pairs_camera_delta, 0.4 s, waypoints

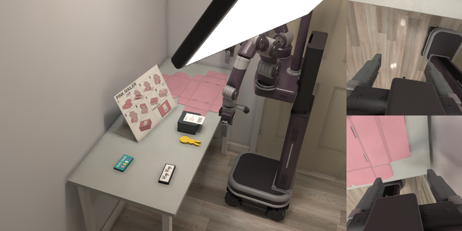R 393 -400 2680, 0 80 60, 40 -55 73, 94. L 278 67 1991, 0 80 60, 40 -55 73, 94. Base. Camera 1461, 0 -79 -61

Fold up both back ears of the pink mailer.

R: position x=+3 y=+0 z=-4 rotation rx=+0.3 ry=-0.1 rz=+0.1 | L: position x=+3 y=+3 z=-3 rotation rx=+0.2 ry=-0.1 rz=+0.1 | base forward=+13 left=-12 turn_left=+0.6
